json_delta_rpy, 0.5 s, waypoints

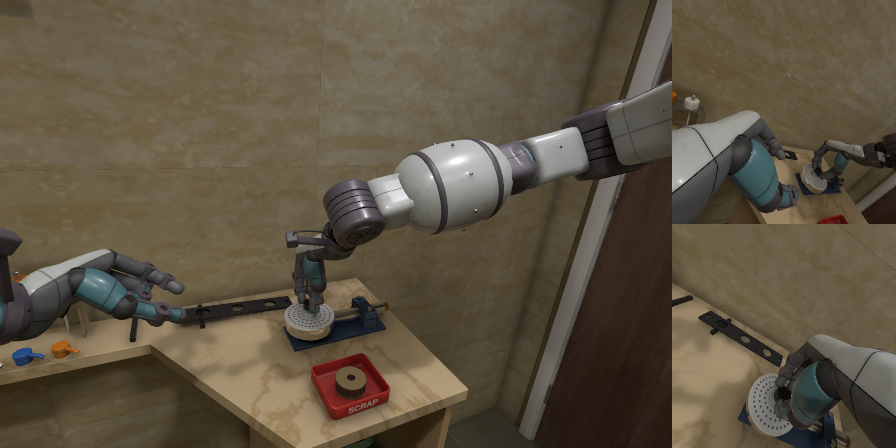R 620 -173 89, 0 2 -100, 97 -23 -1, 18, tips 20 39 152, 34 77 154, 9 78 154. L 576 91 194, -13 -86 -50, -98 18 -4, 29, tips 22 -24 153, 22 -92 155, 8 -54 93. Base. Camera 98 157 476, 76 -56 -33, -57 -82 6

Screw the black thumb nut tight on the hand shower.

{"right": {"position": {"x": 1.4, "y": 1.7, "z": -0.4}, "rotation": {"roll": -0.9, "pitch": -0.4, "yaw": -44.6}, "grip": 0.02, "thumb": {"thumb_x": 5.0, "thumb_y": 20.2, "thumb_z": -7.1}, "index": {"index_x": -2.0, "index_y": -9.7, "index_z": -3.1}, "middle": {"middle_x": -0.6, "middle_y": -9.1, "middle_z": -3.8}}, "left": {"position": {"x": 0.4, "y": 0.3, "z": -0.7}, "rotation": {"roll": -0.1, "pitch": 0.1, "yaw": 0.0}, "grip": 0.24, "thumb": {"thumb_x": 0.6, "thumb_y": 0.5, "thumb_z": 0.0}, "index": {"index_x": -0.1, "index_y": 0.2, "index_z": 0.0}, "middle": {"middle_x": 0.4, "middle_y": -0.3, "middle_z": 0.1}}, "base": {"forward": -0.1, "left": 0.0, "turn_left": 0.0}}
